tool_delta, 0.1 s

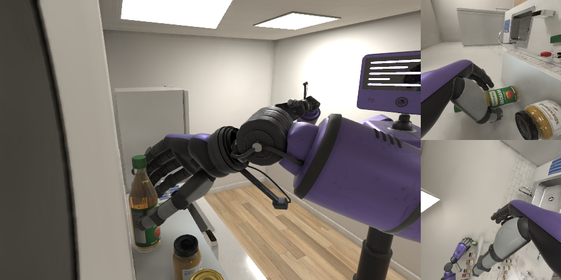R 390 189 1224, -39 -12 -91, -88 36 33, 168, tips 26 -19 216, 37 182 218, 7 183 219, -22 184 213, -49 181 180. L -149 307 472, -77 62 -16, 20 0 -98, 84, tips 27 -27 217, 37 -137 219, 7 -137 219, -22 -138 213, -48 -142 191. Camera 415, 0 29 96, 100 1 0

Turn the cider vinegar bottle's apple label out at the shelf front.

R500501500 L500499501500500500491t500495500i500505500m500505500r500505500l500506500
